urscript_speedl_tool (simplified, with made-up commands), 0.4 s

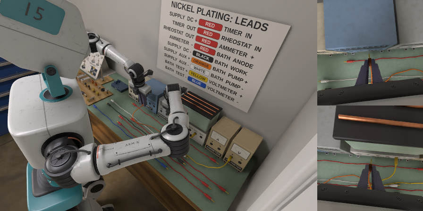R 145 696 705, 18 97 17, 69 0 -72, 11. L -40 699 880, 16 97 20, 77 1 -63, 11. Base. Camera 778, 5 63 78, 100 -7 0

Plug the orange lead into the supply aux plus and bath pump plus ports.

right: speedl(in_tool([-0.005, -0.018, 0.016, 0.03, 0.02, -0.12]), a=5)
right: rq_move(255)
left: speedl(in_tool([-0.003, 0.010, 0.010, -0.05, 0.00, 0.13]), a=5)
left: rq_move(255)
set_base([0.000, 0.000, 0.000])
